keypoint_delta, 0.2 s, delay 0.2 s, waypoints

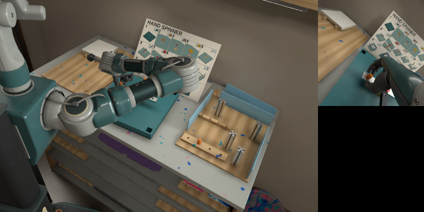R -111 763 941, -1 100 5, 43 -4 90, 24, tips 15 27 124, 24 67 125, 6 67 125, -10 41 62, -22 40 56. Base. Camera 1708, 6 68 73, 100 -9 0

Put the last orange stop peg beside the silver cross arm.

R500487500498499495502499503t500500500i500501500m500500499r500500503l500500503 B500499499
